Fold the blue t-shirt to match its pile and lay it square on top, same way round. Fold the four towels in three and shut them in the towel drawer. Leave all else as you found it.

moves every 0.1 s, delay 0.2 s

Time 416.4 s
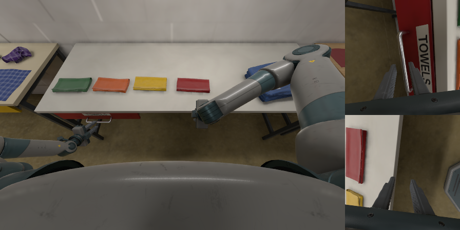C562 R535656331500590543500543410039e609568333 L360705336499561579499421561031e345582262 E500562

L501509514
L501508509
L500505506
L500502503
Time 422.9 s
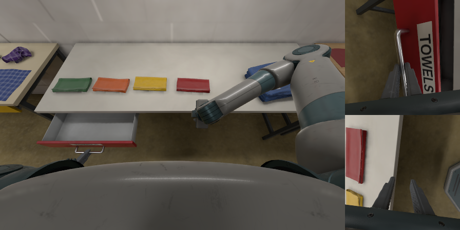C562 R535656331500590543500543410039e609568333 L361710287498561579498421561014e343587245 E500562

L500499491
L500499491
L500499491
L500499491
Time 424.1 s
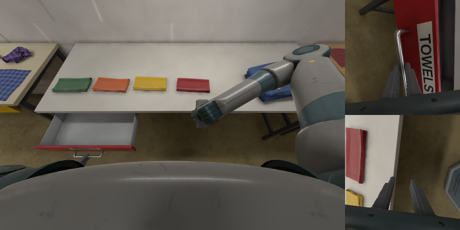C562 R535656331500590543500543410039e609568333 L361710280498561579498421561014e343587243 E500562

L499499490
L499499490
L499499490
L499499491
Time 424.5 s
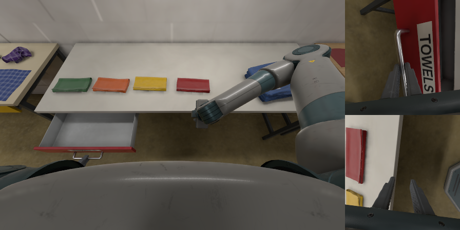C562 R535656331500590543500543410039e609568333 L361710278498561579498421561014e343588242 E500562

L499499491
L499499491
L499499490
L499499490
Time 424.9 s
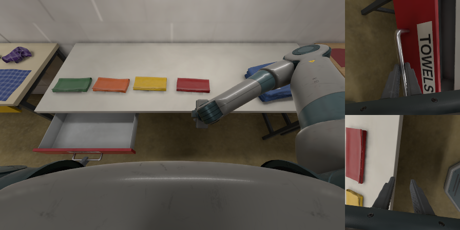C562 R534656331500590543500543410039e609568333 L361710275498561579498421561014e344588241 E500562

L499499490
L499499491
L499499491
L499499491
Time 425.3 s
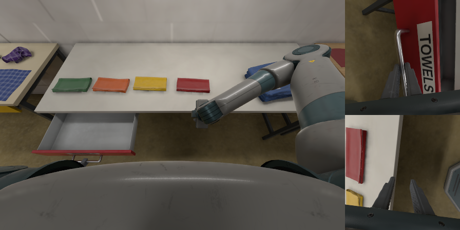C562 R534656331500590543500543410039e609568333 L361710273498561579498421561014e344589241 E500562

L499499490
L499499490
L499499490
L499499491
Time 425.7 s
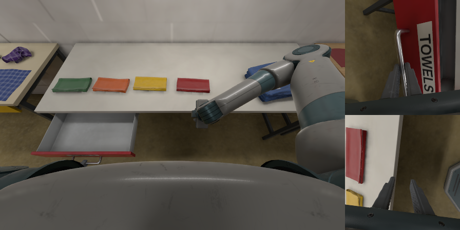C562 R535656331500590543500543410039e609568333 L361710270498561579498421561014e344589240 E500562

L499499491
L499499491
L499499490
L499499490
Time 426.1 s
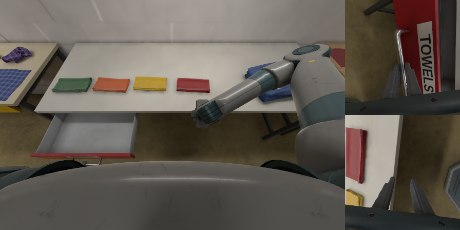C562 R535656331500590543500543410039e609568333 L361710268498561579498421561014e344589239 E500562

L499499490
L499499490
L499499491
L499499491
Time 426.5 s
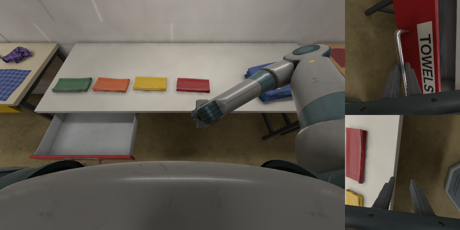C562 R535656331500590543500543410039e609568333 L362710265498561579498421561014e344590239 E500562

L499499491
L499499490
L499499490
L499499490
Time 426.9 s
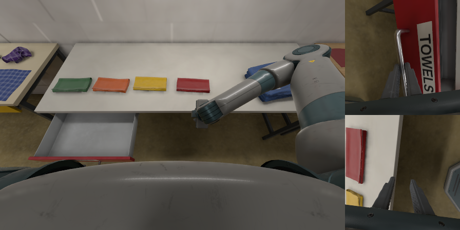C562 R535656331500590543500543410039e609568333 L362710263498561579498421561014e344591238 E500562

L499499490
L499499490
L499499490
L499499491
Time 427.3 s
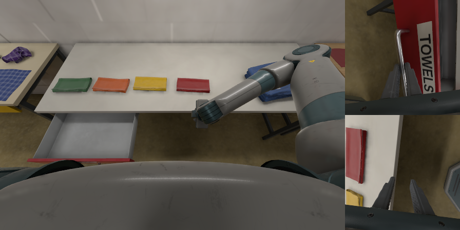C562 R534656331500590543500543410039e609568333 L362710260498561579498421561014e345591237 E500562

L499499491
L499499491
L499499490
L499499490
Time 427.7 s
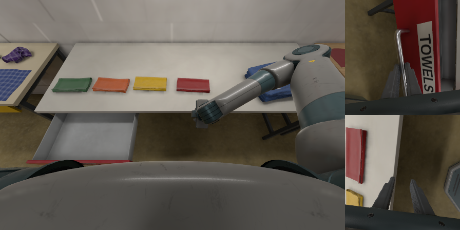C562 R534656331500590543500543410039e609568333 L362710258498561579498421561014e345592236 E500562

L499499491
L499499493
hold
hold
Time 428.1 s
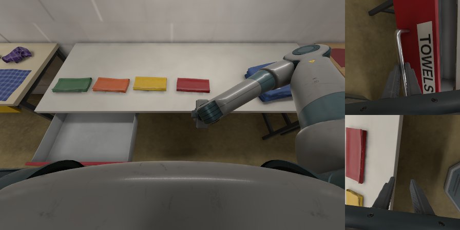C562 R535656332500590543500543410039e609568333 L362710256498561579498421561014e345592235 E500562

hold
L501499499500500500500
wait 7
L501499499500500500517
hold
hold
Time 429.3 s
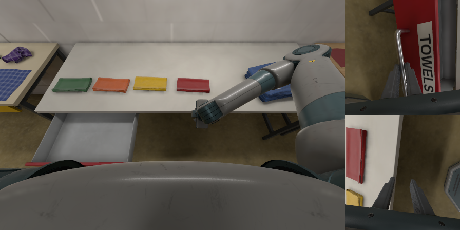C562 R535656332500590543500543410039e609568333 L362710255498561579498421561014e345593235 E500562

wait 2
L500496497
L499493491
L498487486500500501500
L499482482
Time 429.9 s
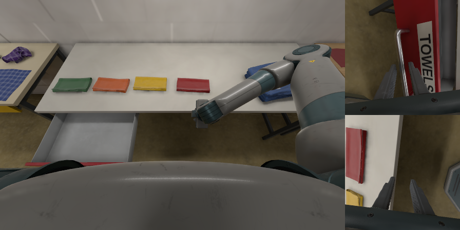C562 R535656332500590543500543410039e609568333 L362709255498561579498421561031e345592235 E500562

L500481485
L501484490499500500500
L501484495
L502480497497500500504
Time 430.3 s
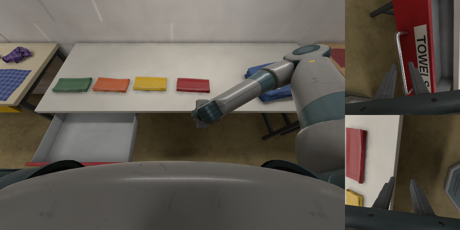C562 R535656332500590543500543410039e609568333 L361704250498562579499421561031e344589233 E500562

L503472498495501500500
R501499500499500500503 L504463498493501500500
R502499501 L508458502490501500500
R503499502498501500500 L513456509488500500503
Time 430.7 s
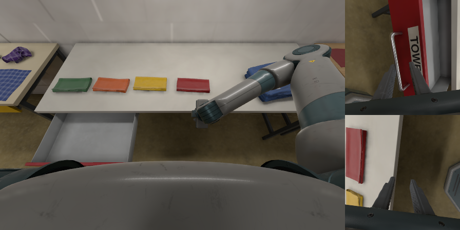C562 R535656332500590543500543410040e609568333 L362697249498565576499424565035e341582233 E500562

R503499503 L518460522487500500500
R503499503 L522468535488500500500
R503500503499500500500 L525476545489501499500
R503500503 L527481550491501499500
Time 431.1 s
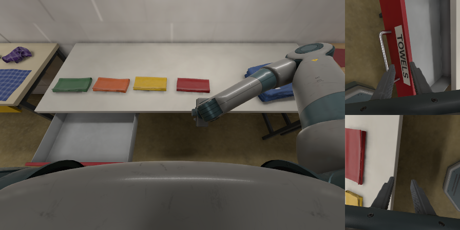C562 R535656333500591541499541409042e610567333 L366683253497575566499434575038e336560232 E500562

R503500503 L528483551491501499500
R503499503499500500500 L530484550491500499503
R504499504 L533485549491501499500
R504499505499501501500 L536486547492501499500
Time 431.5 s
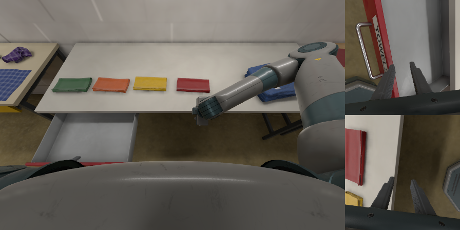C562 R536656334500591540499540409042e611566332 L374677270498582557499443582038e336548231 E500562

R504500506499501501500 L539487546493501500500
R504499506 L541487544494501500500
R504499506499500500500 L542488542494501500500
R504499506 L543489541494501500503
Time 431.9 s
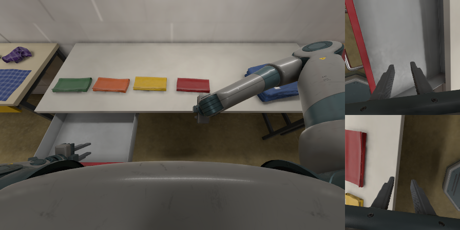C562 R537656336500592539498539408042e612565332 L385673287498587549499451587041e336548233 E500562

R504500506499500500500 L545490540493501500500
R504500506498500500500 L546490539493501500500
R505500507497501500500 L547490538494501500500e512542546
R506500508497501500500 L547491538494501500500
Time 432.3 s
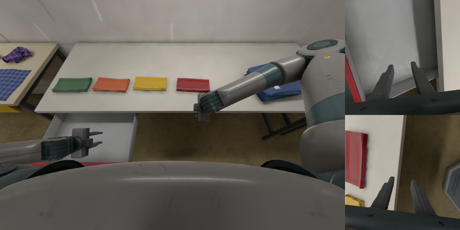C562 R538656338501592538499538408042e614563331 L399670302499591542500458591044e336559240 E500562

R507500510496501500500 L548491538494501500500
R507500512496500500500 L548492537494501500500
R508500515495500501500 L548493537494501500500
R509500516495500501503 L548494537494500501503
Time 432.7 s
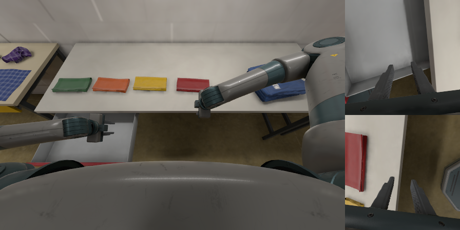C562 R539657341501594534498534406042e616561330 L414667315500594535501465594044e341573256 E500562

R511500518495501501500e506487497 L549494537494500501500
R511500520496501501500 L549495537494500500500
R511501522496500501500 L548496538494501500500
R512501523495500500500 L548497538495501500500
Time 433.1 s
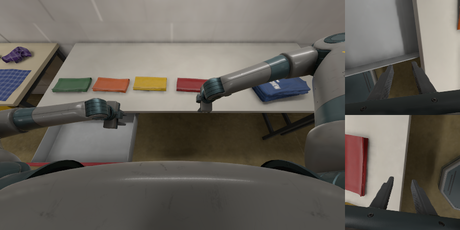C562 R542657347501596529497529404045e618557329 L430665328500596528501472596047e351585276 E500562

R513501525495500500500 L549496538496501500500
R514502526495501500503 L549497537496501500500
R514502527495501501500 L550497536496501500500
R513502528495501501500 L550498536496500501500e551505545
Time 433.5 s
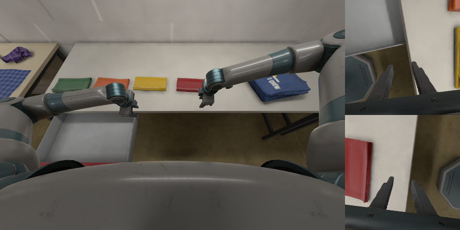C562 R546658356501597523497523403046e620554328 L446664341500598522502478598047e365592295 E500562

R513502528495500500500 L550497535497500500500
R513502529495500500500 L550498535497501500503
R513503528495500500500 L550498535496501500500
R513503528496501501503e492501505 L550498535496501500500
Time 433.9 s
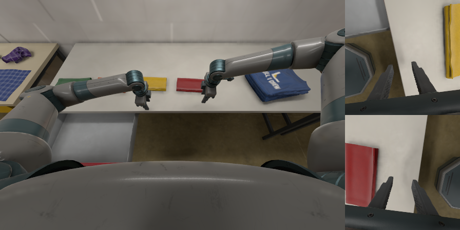C562 R550659366501599516496516401048e619552328 L464664355500599516503484599050e385594313 E500562

R513503528496501500500 L550498535497500500500
R512503527495501500500 L549498535497501500500
R510504526496500500500 L548498536497501500500
R509504525 L546498535497501500500
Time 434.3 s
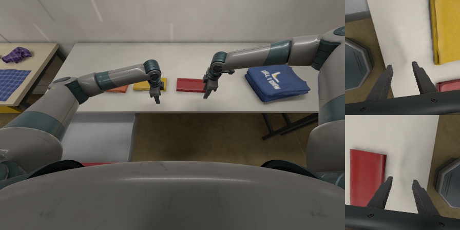C562 R554661375500599511495511401051e618552329 L479664366500599512504488599050e400595321 E500562

R509505523499500500500 L544499534498500500500
R509506521 L540499532498500500500
R507506519 L536501530
R506506518 L532503529
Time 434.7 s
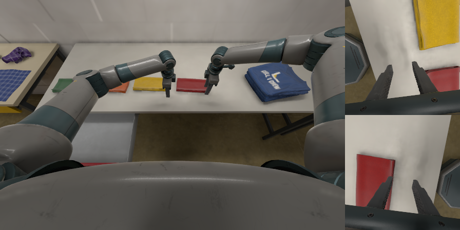C562 R557663384500600507495507400051e615554330 L494664379499600507505493600050e419593329 E500562

R504506516 L528505526
R504506514 L524507523
R504505512 L520507520
R503503510e490503505 L517506517
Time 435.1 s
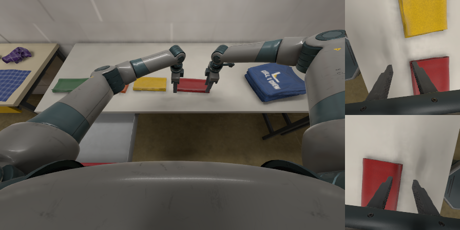C562 R559666390500600507495507400051e612557331 L505666389499600505505495600050e436591333 E500562

R502503508e492505504 L514504514
R501502506e492504504 L511503511
R501501504 L507502508
R501499503 L505501505
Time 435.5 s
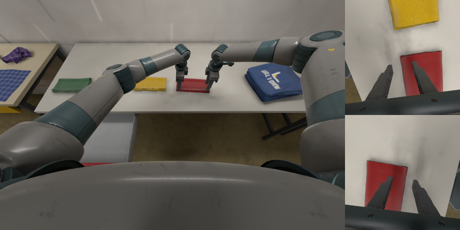C562 R560667394500600507495507400051e610558332 L511668395499600506505494600050e448589333 E500562

R500499501
hold
L499499499
R499499499
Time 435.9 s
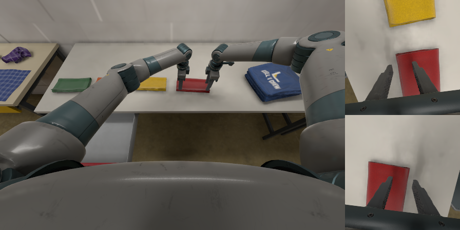C562 R561667395500600507495507400051e609559333 L513668397499600506505494600050e453588333 E500562

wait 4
L498499498
R498498499 L497499498
hold
hold
hold
